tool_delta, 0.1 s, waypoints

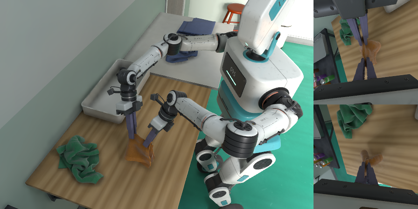R -81 852 666, 8 90 -43, 50 34 80, 8. L -16 853 625, -42 90 -12, 50 34 80, 8. Base. Camera 1788, 2 70 71, 100 -3 0

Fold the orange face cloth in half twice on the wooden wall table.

R500500500500500500497 L499500500500500500496 B500500500
